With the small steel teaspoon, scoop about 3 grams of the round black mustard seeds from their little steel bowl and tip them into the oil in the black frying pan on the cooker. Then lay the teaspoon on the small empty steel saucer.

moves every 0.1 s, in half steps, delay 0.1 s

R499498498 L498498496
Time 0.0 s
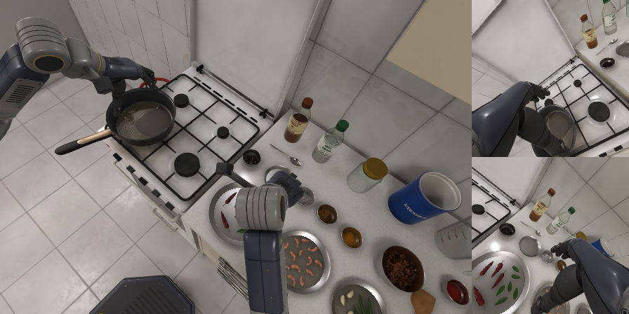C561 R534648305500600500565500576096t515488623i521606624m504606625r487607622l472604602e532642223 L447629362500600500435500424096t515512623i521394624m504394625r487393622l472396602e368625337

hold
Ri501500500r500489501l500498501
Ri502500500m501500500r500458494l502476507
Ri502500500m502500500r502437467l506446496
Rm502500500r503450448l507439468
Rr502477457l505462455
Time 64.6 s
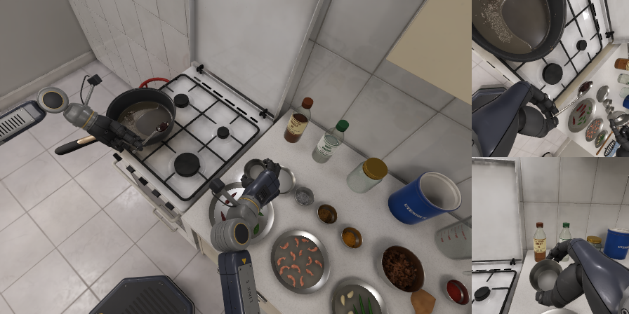C561 R529665336496570572587467538056t515508625i524579625m506578625r490542556l478541551e525659217 L439666353586516451493409458000t515461624i523447625m507449625r490457556l478458551e336641312

R506534573495520530500 L436504544502490499500e487500484
R505534571495518530500 L438502543502490499500e491500489
R504536563496516528500 L438502543500490500500e493496492
R504540552498512520500 L436504545500490500500e494496496
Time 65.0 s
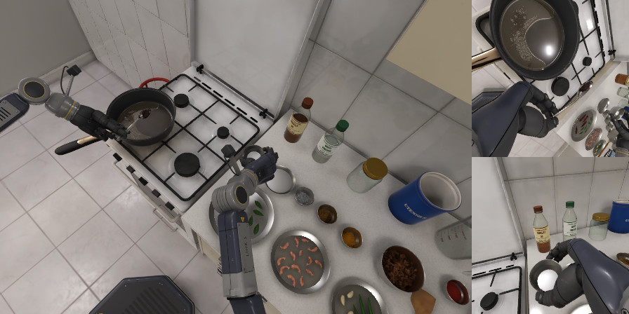C561 R530673351490571570596487527056t515508625i524579625m506578625r490542556l478541551e521656231 L427667363589515457495410458000t515461624i523447625m507449625r490457556l478458551e334641309

R505544534499508513500 L436504544502490499500t500491497e497496499
R502550516499506507500 L439502542502490499500e498494501
R502552504 L439502542502490499500e500492506
R501552497501500502500 L439502542502490499500
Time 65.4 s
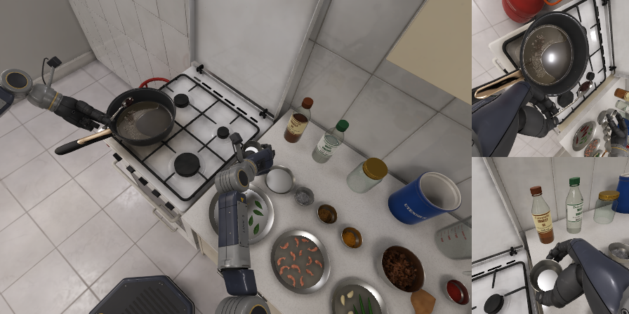C561 R530685360486571569598500520056t515508625i524579625m506578625r490542556l478541551e515654240 L411669375592515465498410457000t515461624i523447625m507449625r490457556l478458551e332640308

R500544496 L444502538500492500500
R501534497 L453502532500492500500
R501524497 L461502527
R500516496 L470500521501496502500
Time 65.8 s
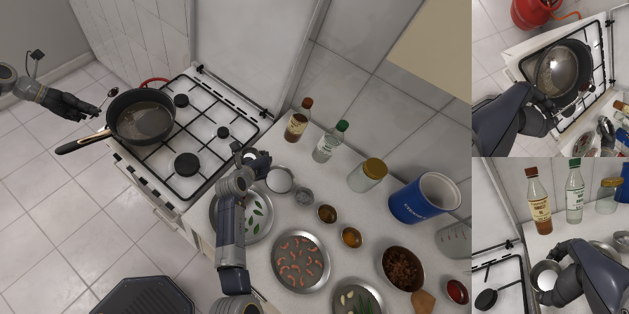C561 R530694360486571569598500520056t515508625i524579625m506578625r490542556l478541551e513657240 L400669383594515470500410457000t515461624i523447625m507449625r490457556l478458551e333639309

R500510496 L477498514501496502500
R500506496 L485498506502496499500
L493498503
hold
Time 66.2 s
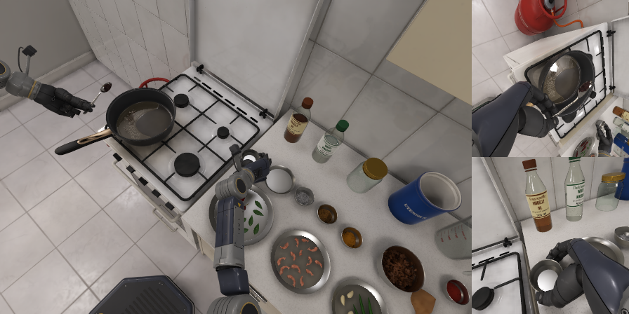C561 R531697360486571569598500520056t515508625i524579625m506578625r490542556l478541551e512658240 L395670387595515473502410457000t515461624i523447625m507449625r490457556l478458551e334638311

hold
hold
hold
hold
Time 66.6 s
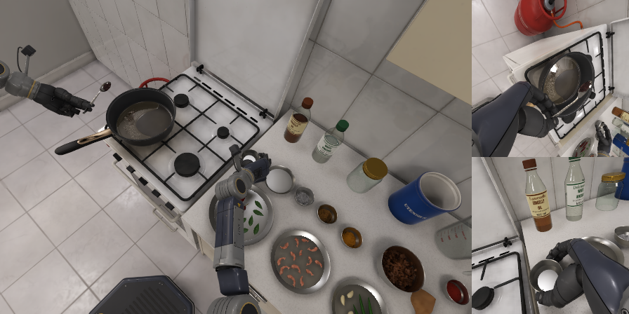C561 R530697360486571569598500520056t515508625i524579625m506578625r490542556l478541551e512658240 L394670388595515473502410456000t515461624i523447625m507449625r490457556l478458551e334638311

L500496496
hold
hold
hold
